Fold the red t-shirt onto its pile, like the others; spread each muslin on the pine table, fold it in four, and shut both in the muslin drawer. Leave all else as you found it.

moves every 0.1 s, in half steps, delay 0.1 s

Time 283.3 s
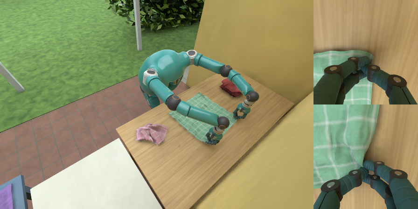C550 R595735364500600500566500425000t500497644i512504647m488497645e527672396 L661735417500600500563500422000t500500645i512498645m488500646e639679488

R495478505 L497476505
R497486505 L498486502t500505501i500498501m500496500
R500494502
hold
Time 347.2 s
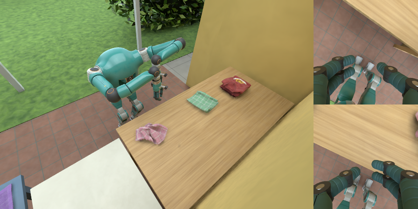C550 R506707440520598494459503409018t500482645i512518646m488518646e432669407 L504709477507600496462499407037t500528646i512474647m488474647e547649537

R452492448473484494500t500499500m500501500 L526488480483476506500
R457494450473482494500 L525490478483476508500
R459496451475482493500 L523490475481476509500
R461498453475482495500 L520490473481478509500
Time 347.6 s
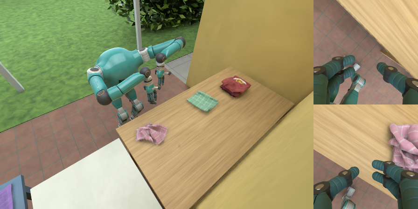C550 R496705428528593478471486405021t500480645i512519646m488519646e420667400 L510706473504599484479485403037t500528646i512474647m488474647e548651544

R461500453475484495500 L518492473483478510500
R463502455475486497500 L518492471488478514500
R467504454478486501500 L516492470491478519500e499500508
R467506454478486503500 L516492468489478522500
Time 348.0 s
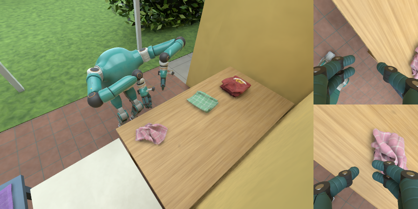C550 R488705418535587465482469407022t500480645i512519646m488519646e408667395 L514704467500596473498473404037t500528646i512474647m488474647e549653548

R467508454480488503500 L513492466489478522500
R470510456480488501500 L511492464491478521500
R472514455478486501500 L511492460489478522500
R472516455478486501500 L509494460489478522500
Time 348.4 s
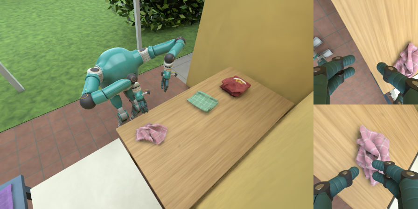C550 R481706407538581455492455411022t500480645i512519646m488519646e397668392 L517702459490593465519467408037t500528646i512474647m488474647e549654549

R472518455480488501500 L509494460489480524500
R474520457480488501500 L506494457491480523500
R476522457478488501500 L504496455491478521500
R478526457478488501500 L502496453489478522500
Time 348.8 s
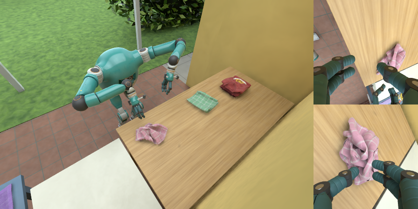C550 R475710397543573447500441419022t500480645i512519646m488519646e386670390 L519701450480587455539465415037t500528646i512474647m488474647e550656548

R480528458480486501500 L502496453489478522500
R482528458480486501500 L499496452489478522500
R483528462480488503500 L498498454491480521500
R489520477488492502500 L498498470494488513500
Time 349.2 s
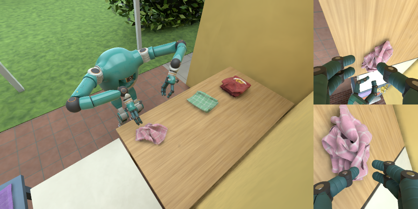C550 R471716388548565441508429430022t500480645i512519646m488519646e376673390 L519700439475580445558466426037t500528646i512474647m488474647e551658544

hold
hold
hold
R507506491
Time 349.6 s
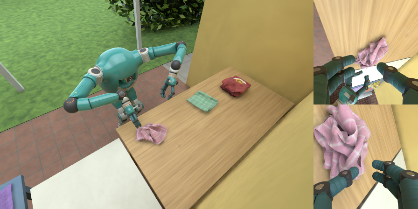C550 R470718385550562439511426434022t500480645i512519646m488519646e373675390 L519700435474577441564468430037t500528646i512474647m488474647e551659542

R512514482
R515518480e510502499
R516516482
R516516482
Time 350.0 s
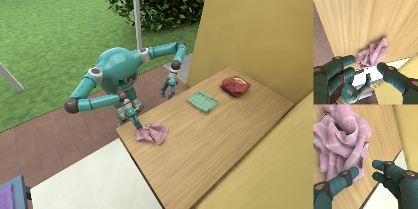C550 R472721382550562439511426434022t500480645i512519646m488519646e374675390 L519700435474577441564468430037t500528646i512474647m488474647e551658542

R514520482
R513518480498502498500
R514516482
R509510489500500500500
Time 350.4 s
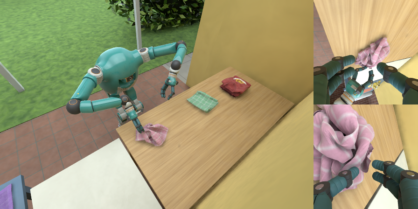C550 R475724379550562439511426434022t500480645i512519646m488519646e376678390 L519700435474577441564468430037t500528646i512474647m488474647e551658542

hold
hold
hold
Rt500504500i500496500m500496500
hold
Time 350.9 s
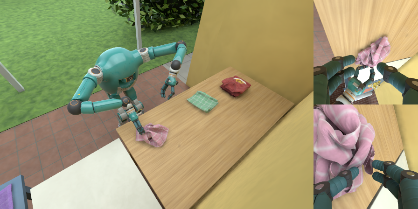C550 R476726377550561439511426434021t500480645i512519646m488519646e377678390 L519700435474577441564468430037t500528646i512474647m488474647e551658542

Rt500505500i500496500m500496500
Rt500505500i500495500m500495500
Rt500504500
Rt500505500i500495500m500495500
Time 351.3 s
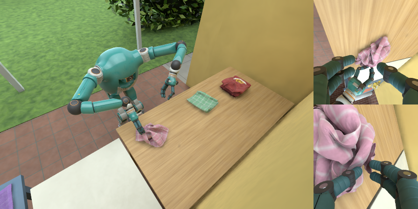C550 R476726377550561439511426434010t500486645i512513646m488513646e377678390 L519700435474577441564468430037t500528646i512474647m488474647e551658542

Rt500504500i500495500m500495500
Rt500504500i500495500m500495500
Rt500505500i500495500m500495500
Ri500495500m500495500
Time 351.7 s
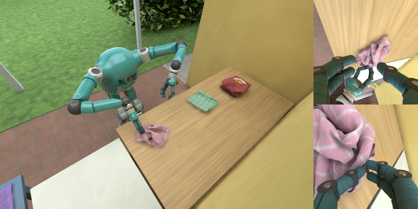C550 R476726377550561439511426434000t500491645i512508647m488508647e377678390 L519700435474577441564468430037t500528646i512474647m488474647e551658542

Rt500505500i500495500m500495500
Rt500505500i500495500m500495500
Rt500501500i500499500m500499500
Rt500508496i500493497m500493497
Rt500516492i500487494m500487494
Rt500520488i500483491m500483491
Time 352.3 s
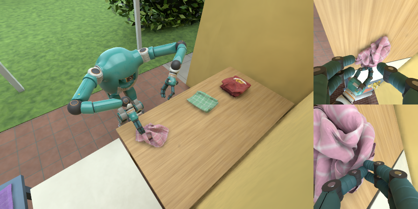C550 R476726377550561439511426434000t500495646i512504647m488504647e377678390 L519700435474577441564468430037t500528646i512474647m488474647e551658542

Rt500519489i500485492
Rm500485492
hold
hold
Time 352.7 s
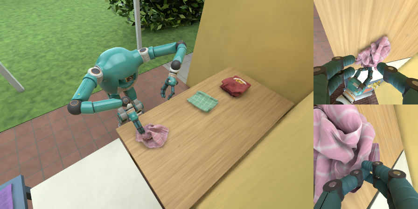C550 R476726377550561439511426434000t500498644i512501646m488502646e377678390 L519700435474577441564468430037t500528646i512474647m488474647e551658542

hold
hold
hold
hold
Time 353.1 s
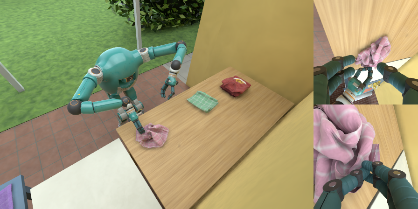C550 R476726377550561439511426434000t500498644i512501646m488502646e377678390 L519700435474577441564468430037t500528646i512474647m488474647e551658542

hold
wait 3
R497478505t500513492i500489494m500489494
R493458507t500500497i500502498m500501498
R493456507t500484501i500516500m500516500
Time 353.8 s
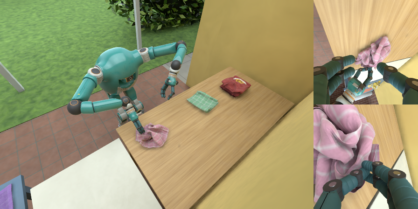C550 R476724377550561439511426434000t500498644i512501646m488502646e377678390 L519700435474577441564468430037t500528646i512474647m488474647e551658542

R492466503500498502500t500479501i500518500m500518500
R492482497501490508500t500482502i500518501m500517501
R493494491502480514500i500510501
R492500485504476518500
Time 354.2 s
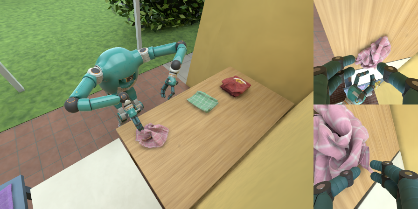C550 R475717378550563440515426434021t500480645i512518646m488518646e374673390 L519700435474577441564468430037t500528646i512474647m488474647e551658542

R489500481505476520500
R488498475503476520500
R490498471502474518500
R489500465504474518500
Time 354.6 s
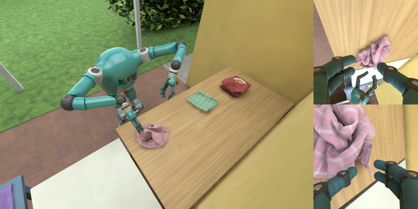C550 R473717374550571451536431437028t500477645i512522646m488522646e369670391 L519700435474577441564468430037t500528646i512474647m488474647e551658542

R489500461505476520500
R488498455503476520500
R490498455502476518500
R492500473501484510500
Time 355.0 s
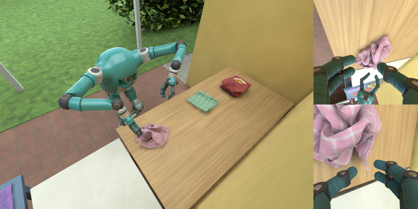C550 R470717366548579462557439444028t500477645i512522646m488522646e367668392 L519700435474577441564468430037t500528646i512474647m488474647e551658542

R497500490
hold
hold
R507512495
